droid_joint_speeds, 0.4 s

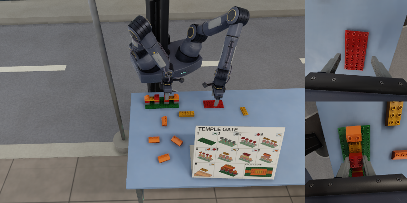R joints -12 38 6 133 -58 27 1, 306 -117 72, 0 0 -100, 95 -31 0, 30. L joints -1 45 3 110 -43 34 -70, 431 166 50, 0 0 -100, -94 35 0, 78. Torso joints 516. Base. Camera 1194 -519 1185, -60 21 -77, 35 94 -2

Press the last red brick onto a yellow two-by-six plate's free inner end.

[0.01, 0.04, -0.01, 0.00, -0.06, -0.02, 0.05, 1.00, 0.00, 0.00, 0.00, -0.01, 0.00, 0.01, -0.01, 0.29, -0.002, 0.000, 0.000, 0.000]
